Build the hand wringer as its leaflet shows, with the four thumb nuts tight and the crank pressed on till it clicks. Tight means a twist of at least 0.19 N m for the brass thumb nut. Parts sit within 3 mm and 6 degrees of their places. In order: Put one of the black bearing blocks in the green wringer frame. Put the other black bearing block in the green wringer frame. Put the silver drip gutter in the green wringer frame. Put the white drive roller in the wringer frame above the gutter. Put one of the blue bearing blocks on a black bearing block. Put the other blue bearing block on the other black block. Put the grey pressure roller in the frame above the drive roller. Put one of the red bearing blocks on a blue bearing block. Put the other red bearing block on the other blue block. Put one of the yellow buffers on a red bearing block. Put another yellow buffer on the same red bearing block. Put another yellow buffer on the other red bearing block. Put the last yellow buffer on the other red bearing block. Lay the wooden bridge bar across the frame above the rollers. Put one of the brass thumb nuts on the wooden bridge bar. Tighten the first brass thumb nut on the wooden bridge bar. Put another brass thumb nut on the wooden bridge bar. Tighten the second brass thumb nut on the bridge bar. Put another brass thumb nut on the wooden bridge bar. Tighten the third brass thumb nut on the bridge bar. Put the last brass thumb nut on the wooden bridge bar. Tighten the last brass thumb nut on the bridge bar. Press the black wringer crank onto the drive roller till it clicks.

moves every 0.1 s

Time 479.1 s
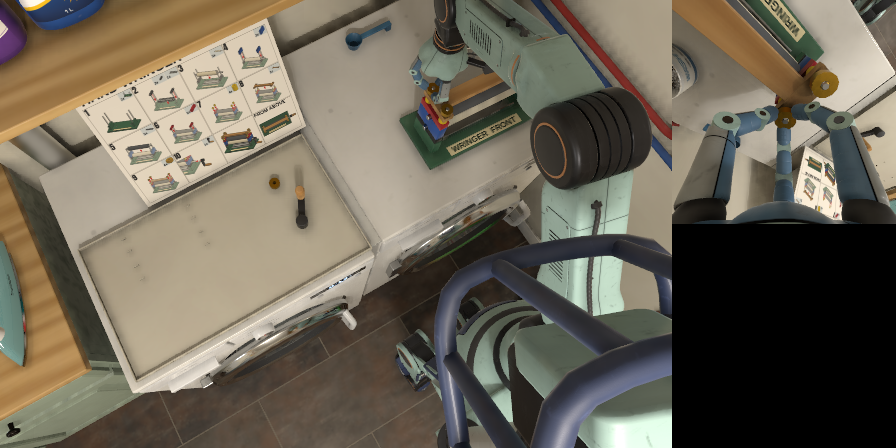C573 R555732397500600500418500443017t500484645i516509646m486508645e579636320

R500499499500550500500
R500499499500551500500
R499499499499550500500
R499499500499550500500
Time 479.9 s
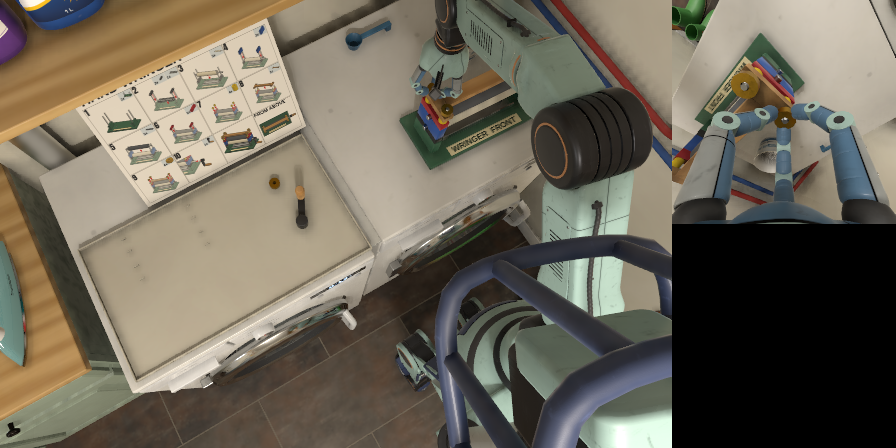C573 R556732397500600500438500578017t500484645i516508646m486508645e579636320

R498499500500550500500i469484477m529486479
R498499501500550500500
R498499501500551500500
R498499501500551500500
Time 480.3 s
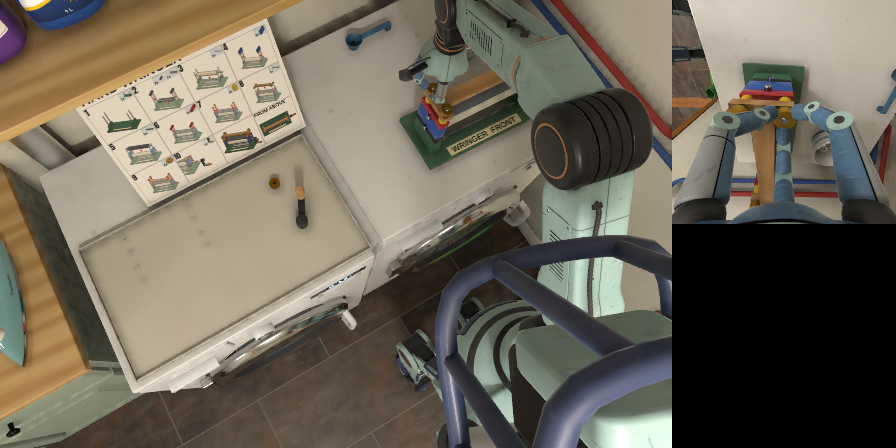C573 R555732396500600499508501600017t500484645i516508645m486508645e579636320

R499499501500550500500
R499499502500550500500
R499499502500546500500
R499499502501529500500i467487477m527483479
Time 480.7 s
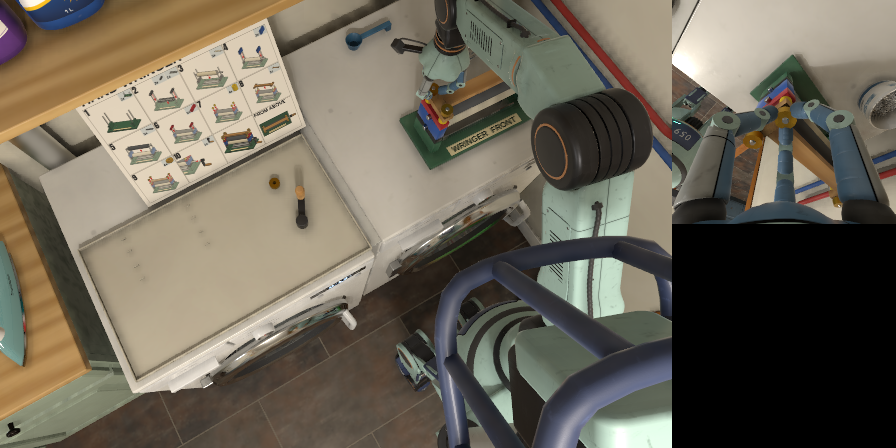C573 R555732396500600499572501569018t500484645i518506645m488510645e579636320

R499499503501511500500
Ri465489477m524480480
hold
R500499503500503500500i465490477m524478479
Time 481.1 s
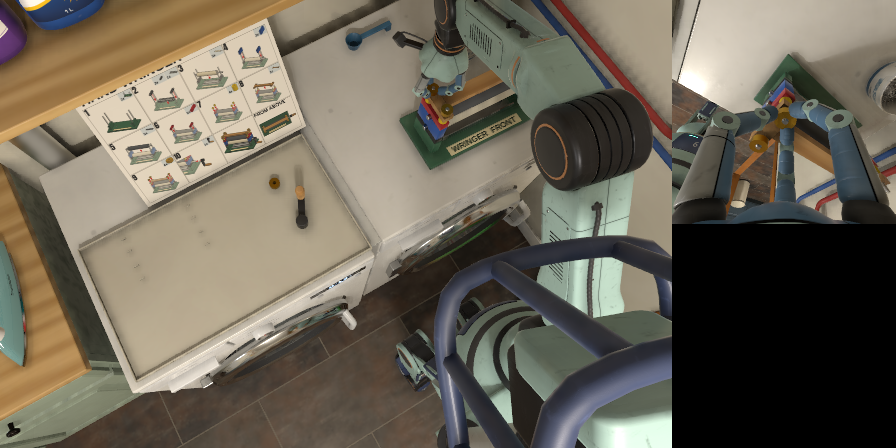C573 R555732396500600500579500561018t500484645i517505645m488512645e579636319

R500499502500516500500
R500499502500531500500t501523486i466492478m526477478
R501499501500539500500
R501499500500537500500t501522487i467497480m524474479
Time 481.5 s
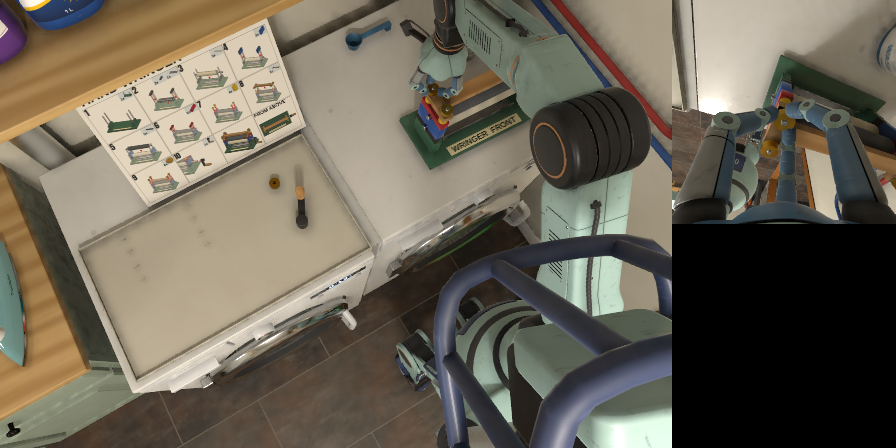C573 R555732397500600499596501527017t500484645i516501644m489515645e579636320

R501498500500523500500t501522487i466499479m522471478
R501498501500508500500t501521487i465501479m519469479
Rt501521488i465502480m518468480
Rt501521488i465503480m518467479
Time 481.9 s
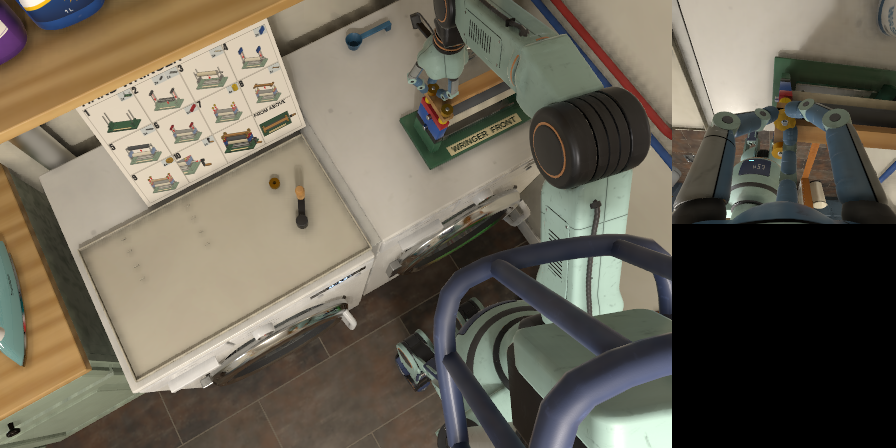C573 R555732397499600499600501507017t500484645i516501644m490515645e579636320

R501498500501503500500
R501499500501518500500t501521488i465504480m518466478
R501499500500532500500t501521488i465505480m517465478
R501498500500524500500t501521488i465506481m517464478
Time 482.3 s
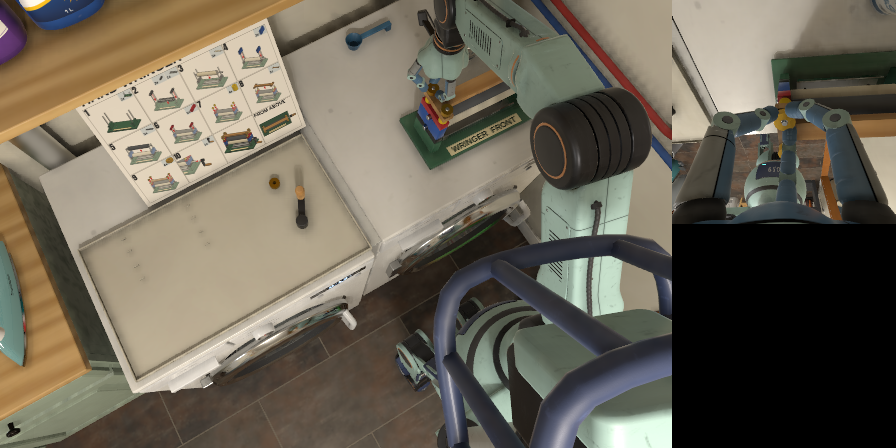C573 R555732397499600500599501483017t500484645i516501644m489515645e579636320

R501498500500510500500t502521488i465507481m516464478
Rt502521488
Rt502521488
Rt501516491i472504486m514471484
Rt500506498i491499497m507491496
Rt500499500i501501500m499500500
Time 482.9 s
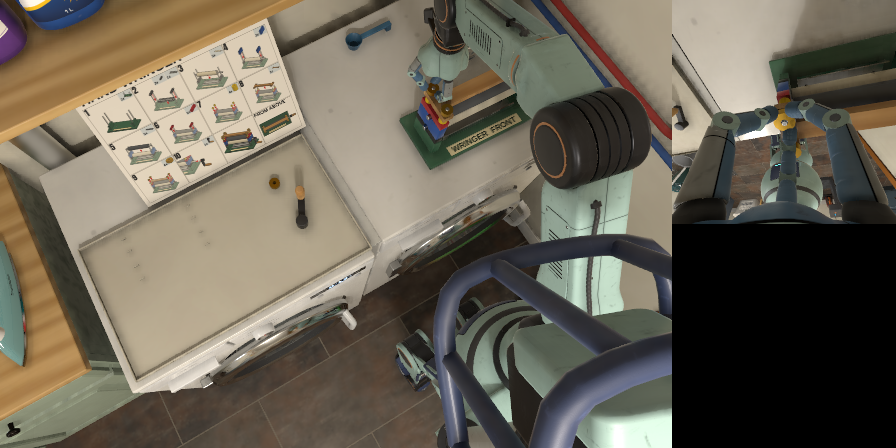C573 R555732397499600500597500476018t500484645i516501645m489515646e579636320

Rt500497500i502502500m497501500
Rt500496500i503504500m495502500
Rt500492500i507508501m490501500
Rt500492500i506512501m490499500
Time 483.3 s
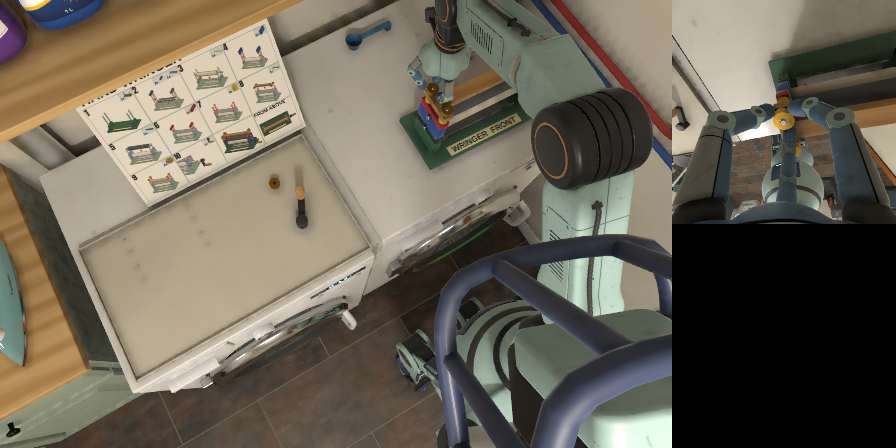C573 R555732397499600500597501475028t500478646i521504645m484517646e579636320

Rt500495501i503509502m493497501
hold
hold
R498498499m499499500
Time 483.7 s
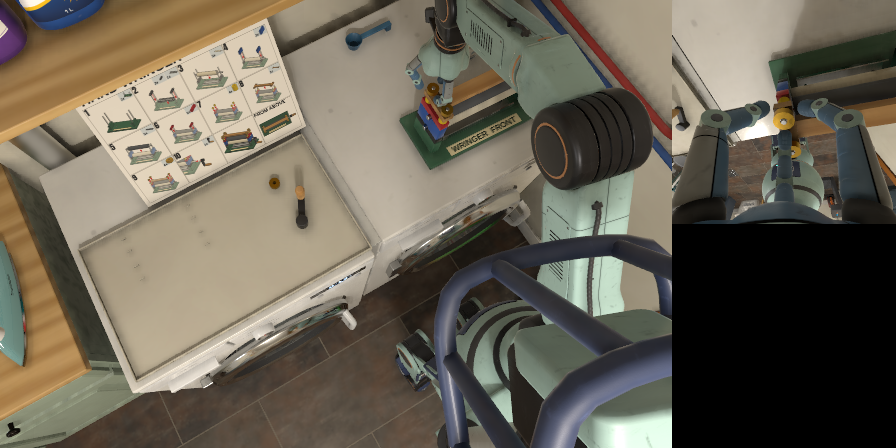C573 R555732397499600500597501475038t500473647i524513647m477514647e579636320

R492488496500497500500
R482479492500493500500
R467483486500485500500
R455494482500477500500
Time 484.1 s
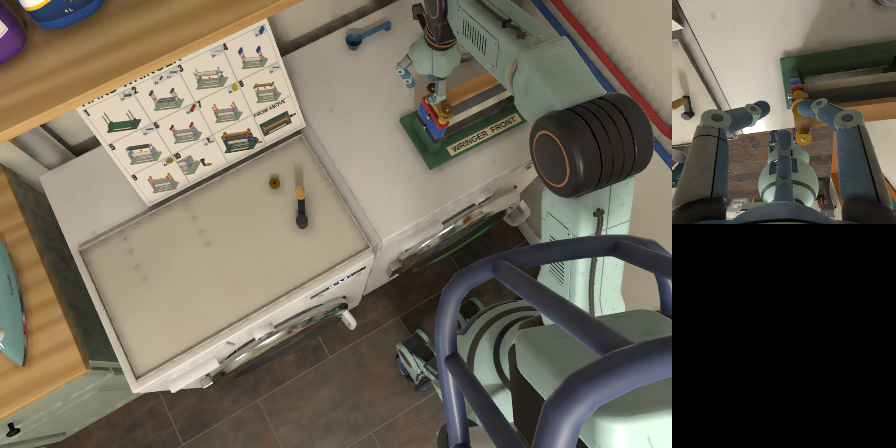C573 R547725393499600500599501486038t500473647i524513647m477514647e577634316

R450505480500474500500
R450512480500474500500
R452518480500473500500
R453523480500473500500
